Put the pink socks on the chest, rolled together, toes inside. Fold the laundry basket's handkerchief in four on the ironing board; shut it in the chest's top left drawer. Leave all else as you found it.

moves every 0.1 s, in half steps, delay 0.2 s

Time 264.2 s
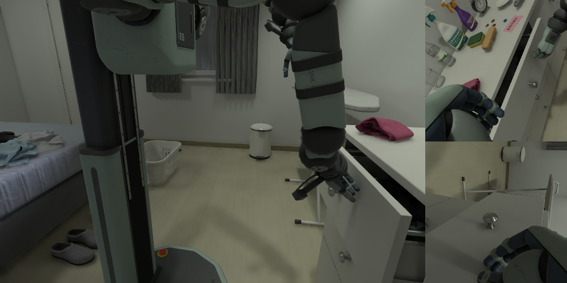C518 R582577375568572487516502599006t513530605i517549605m504549605r489548602e528477341 L564512451480598504421481559033t512483605i517438605m503438606r490438602e514411496

hold
hold
R502498499
Rr499503502
hold
R506498499
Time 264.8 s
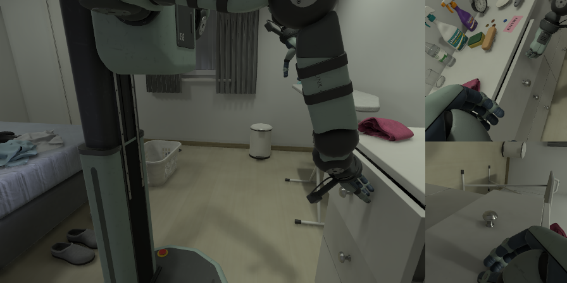C518 R588577374569571486517502598006t513530605i517549605m504549605r489548602e528479342 L564512451480598504421481559033t512483605i517438605m503438606r490438602e514411496

R512498498r500504501
R516498496
R516498496
R514498497r499504502
R514498497
R513498500r499504502
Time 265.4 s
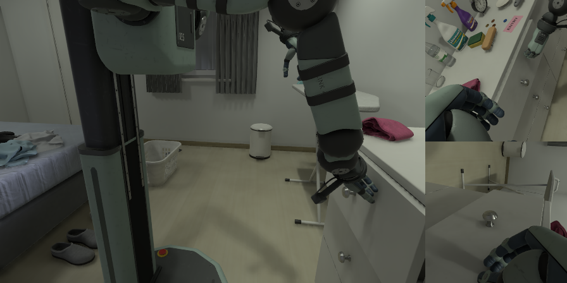C518 R590577373569571486517502598006t513530605i517549605m504549605r490548602e527480342 L564512451480598504421481559033t512483605i517438605m503438606r490438602e514412496

R513498500r499504502
R513498500r499505502
R512498498
R511498499
R509500500r500500499
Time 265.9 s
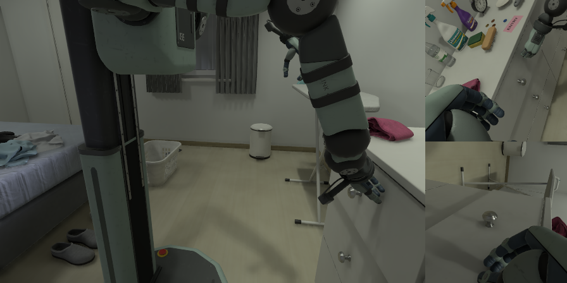C518 R594577373570570486518502598006t513530605i517549605m504549605r489552604e527481343 L564512451479598504421481559033t512483605i517438605m503438606r490438602e514411496

R508498498r501497499
R510498497r501497499
R513498495r500496499
R516498492
R519498490
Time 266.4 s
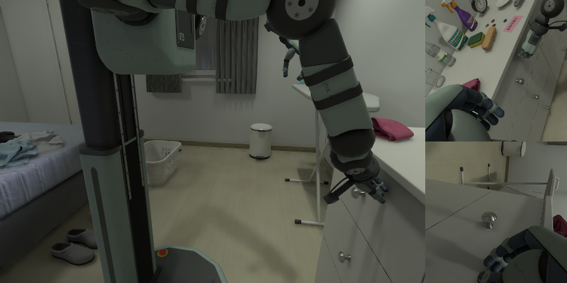C518 R596577374569571487517502599006t513530605i517549605m504549605r490550602e527482343 L564512451480598504421481559033t512483605i517438605m503438606r490438602e514411496

R523498488
R498500496500500500500
hold
Rr499501501
hold
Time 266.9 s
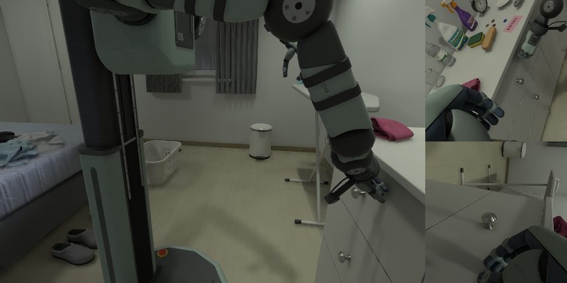C518 R596577374569571487516502599006t513530605i517549605m504549605r490547601e527483344 L564512451479598504421481559033t512483605i517438605m503438606r490438602e514412496

Rr499502502
hold
R493492499501502502500t500497499i500503500m500502500r499506501
R474486502500502504500t500494499i500506500m500506500r499510501
R452478507502502508500t500490500i500509500m500509500r500511500
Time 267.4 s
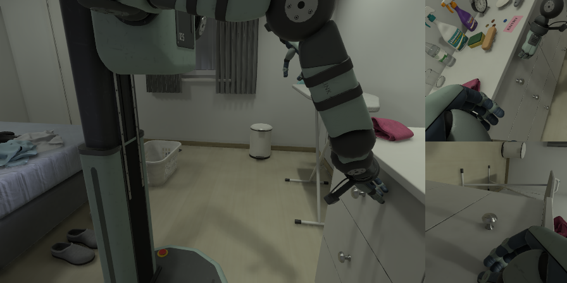C518 R596577374569571487516502599007t513530605i517549605m504549605r489549603e528482344 L564512451480598504421481559033t512483605i517438605m503438606r490438602e514411496

R436468511505506513500t500488500i500511500m500511500r501510500
R439462512508510516500t500488500i500511500m500511500r501510499
R449460511511514517500t500489500i500510500m500510500r501509499
R459460508514520518500t500493500
R467460506516522517500
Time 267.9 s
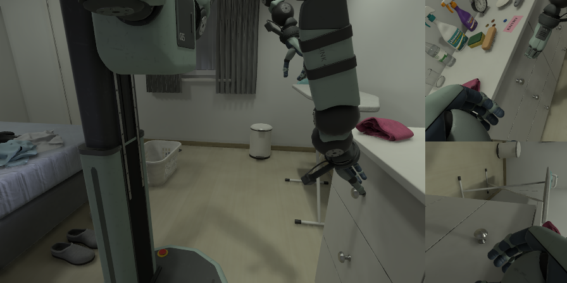C518 R583570376560579487522500598034t513516604i517562605m504562605r489563602e528470342 L564512451480598504421481559033t512483605i517438605m503438606r490438602e513411496

R471460504516524517500e490458481
R471460504516524517500e487462475
R472460503518524517500e487462480
R473460505518522517500e487464484
R473460505516522517500
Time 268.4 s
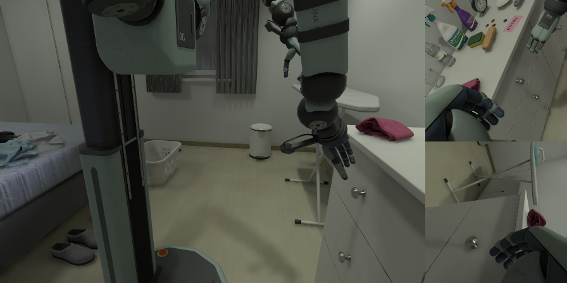C518 R573559378542590488545490589043t512511605i517567605m504567605r490568602e525455336 L564512451479598504421481559033t512483605i517438605m503438606r490438602e514411496

R472462506516524517500
R474466502515522515500
R480472501511516512500
R487482500506510508500
hold
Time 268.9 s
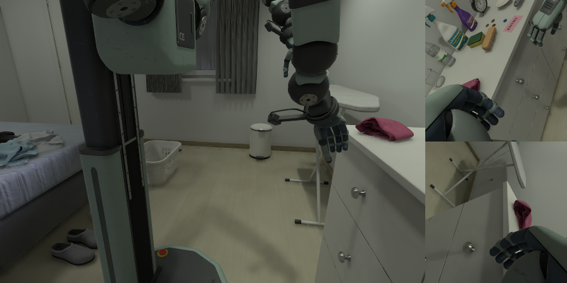C518 R566550380527596494563487577043t512511605i517567605m504567605r490568602e521445333 L564512451479598504421481559033t512483605i517438605m503438606r490438602e514411496

hold
hold
hold
hold
hold
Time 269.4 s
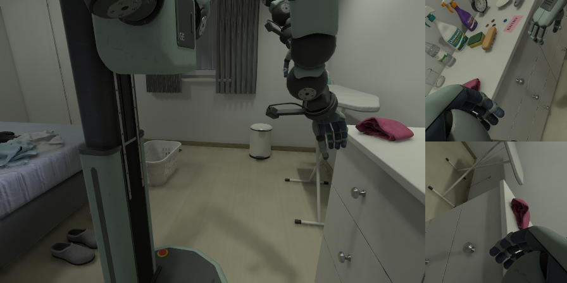C518 R565549380526597495564487575043t512511605i517567605m504567605r490568602e521445333 L564512451479598504421481559033t512483605i517438605m503438606r490438602e514411496

hold
hold
hold
hold
hold
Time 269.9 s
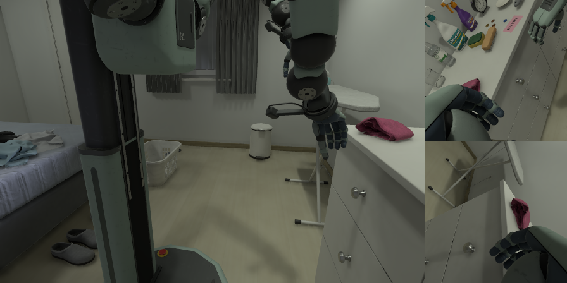C518 R565549380526596495564487575043t512511605i517567605m504567605r490568602e521445333 L564512451479598504421481559033t512483605i517438605m503438606r490438602e514411496

done
